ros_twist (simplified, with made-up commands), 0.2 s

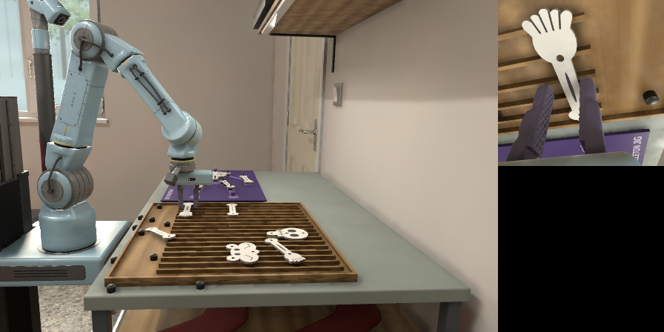R 400 -107 895, 0 0 -100, -100 0 0, 27. Base. Camera 495 -1087 1173, 8 98 -18, 100 -7 2

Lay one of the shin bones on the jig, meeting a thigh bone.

twist: {linear: {x: 0.000, y: -0.001, z: -0.024}, angular: {x: 0.00, y: 0.00, z: 0.00}}
gripper: {position: 0.027}
cmd_vel: {linear: {x: 0.000, y: 0.000}, angular: {z: 0.00}}
